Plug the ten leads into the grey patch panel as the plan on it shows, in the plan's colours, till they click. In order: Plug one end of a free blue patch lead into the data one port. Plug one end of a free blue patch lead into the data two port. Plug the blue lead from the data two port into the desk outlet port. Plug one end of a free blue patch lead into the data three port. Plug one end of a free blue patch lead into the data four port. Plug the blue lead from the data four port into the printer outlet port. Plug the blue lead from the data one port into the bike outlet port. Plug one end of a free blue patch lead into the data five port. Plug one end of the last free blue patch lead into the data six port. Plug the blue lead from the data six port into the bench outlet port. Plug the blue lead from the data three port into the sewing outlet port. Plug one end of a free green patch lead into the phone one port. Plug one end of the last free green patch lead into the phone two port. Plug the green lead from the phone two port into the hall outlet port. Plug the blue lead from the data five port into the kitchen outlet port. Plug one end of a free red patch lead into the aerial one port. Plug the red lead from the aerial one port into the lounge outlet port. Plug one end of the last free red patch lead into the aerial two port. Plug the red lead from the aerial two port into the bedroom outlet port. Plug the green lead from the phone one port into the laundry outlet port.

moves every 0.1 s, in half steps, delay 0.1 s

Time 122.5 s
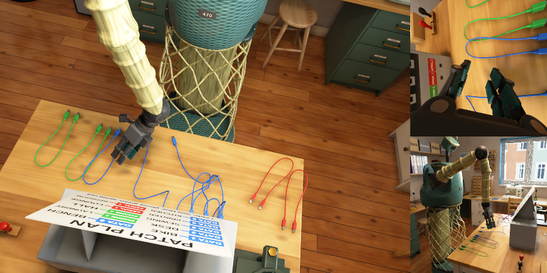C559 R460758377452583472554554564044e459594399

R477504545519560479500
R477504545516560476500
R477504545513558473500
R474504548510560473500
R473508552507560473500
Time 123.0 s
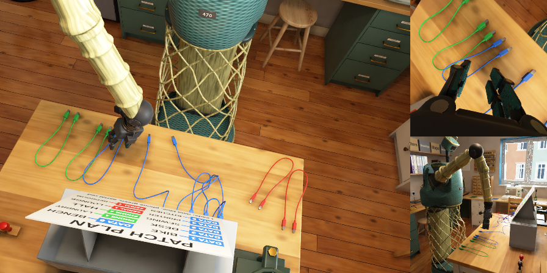C559 R455758390467594508591530530044e437593406

R473510552504558473500
R474512554502556473500
R474516551500554475500
R480526539499546479500
R488532525497534483500
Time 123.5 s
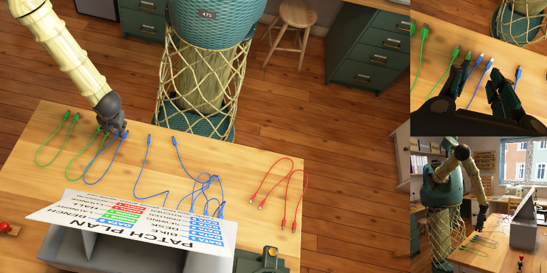C559 R448762404498598519598506481044e404598421

R496530513499520490500
R500522503500508497500
R501512499
hold
R500500500
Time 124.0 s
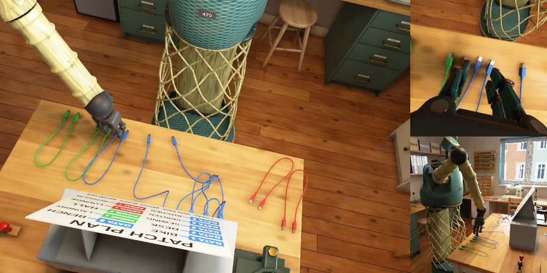C559 R447768406506598518595500468044e395605424

hold
R500504500500502500480
R499520499500510500500
R494538497500518500500
R496536499500514500500
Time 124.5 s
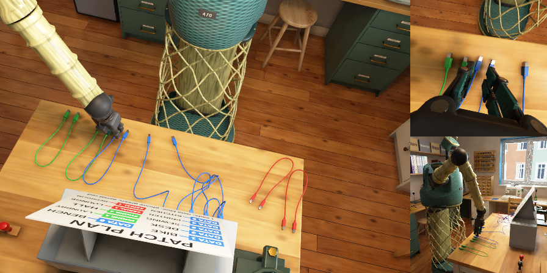C559 R446772406508598518592500462024e395608423

R499524501
R500520500
R501520501
R500520500
R500518500
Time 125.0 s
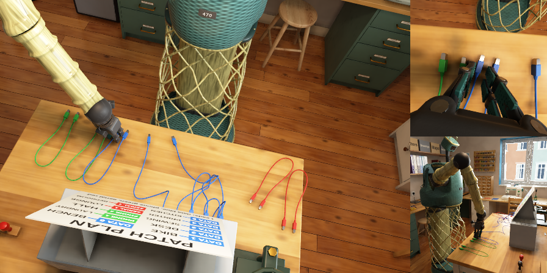C559 R446778406508598518592500460024e396612420

hold
hold
R501506501500500500490
R501504501500500500490
R501504501500500500490
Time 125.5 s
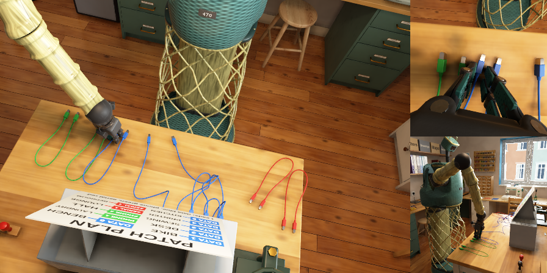C559 R446779406507598517592500460016e398613419

R501504501501500499493
R500504500501500499494
R500504500500500500494
R500502500500500500494
R500490500
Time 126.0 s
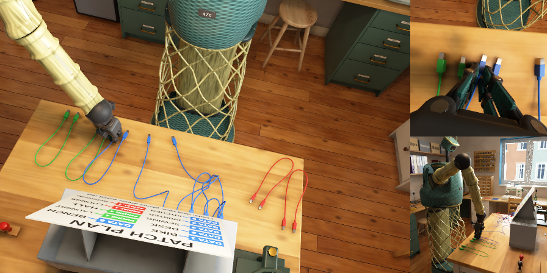C559 R446780406507598517592500460011e398613419

R501476499500498500500
R503458492503488506500
R504446479506474511500
R509446463505458520500e564452474
R510454453504448524500e594452456
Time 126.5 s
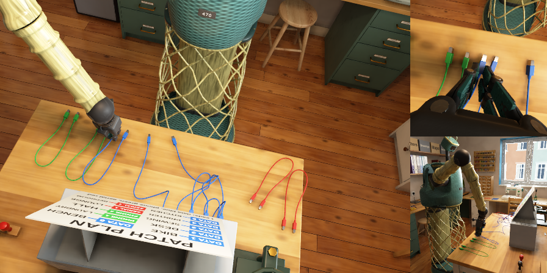C559 R446770403500598520596505472011e399607420

R510460451504444527500
R509464452501444527500
R509468455496444527500
R510472456493444527500
R512472455491442525500
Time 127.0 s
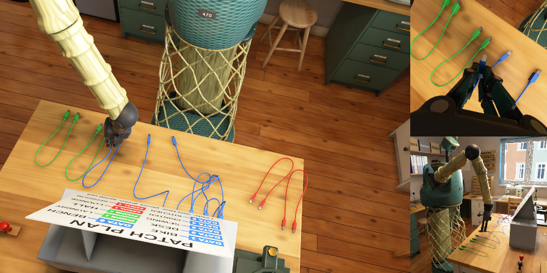C559 R448760390468594511593529523011e425596409

R513474453488442525500
R512476455486444523500
R513478456483442522500
R513480456480442520500
R516482456479442518500
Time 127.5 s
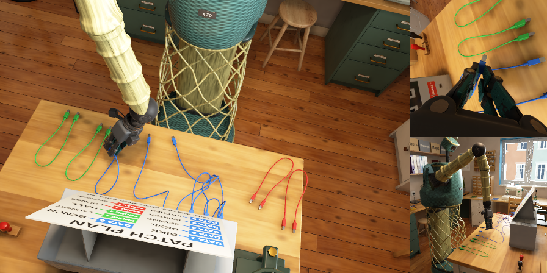C559 R452754378450584477561552560011e452589403

R516482456477444514500
R517484458476444513500
R520488458474442508500
R524490459473442507500
R524492459472442503500
